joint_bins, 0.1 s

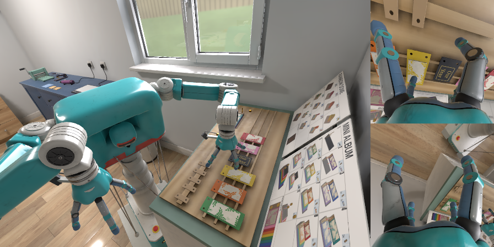R joints 87 45 -46 98 -85 116 162, 456 -163 208, -1 -1 -100, 0 100 -1, 126, tips 0 -73 123, 72 0 123, 0 72 123, -72 0 123. L joints 61 63 -45 108 84 -101 44, 453 294 61, -2 1 -100, -98 18 2, 109, tips 0 61 124, 93 0 111, 0 -61 123, -94 0 111. Torso joints 327. Base. Camera 814 -109 611, -70 44 -56, 60 79 -13

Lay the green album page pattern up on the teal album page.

128 128 128 128 128 128 128 255 128 128 128 128 128 128 128 128 128 128 128 128 136 114 123 115 124 126 123 221 128 128 128 128 128 128 128 128 128 128 128 128 128 128 128 128
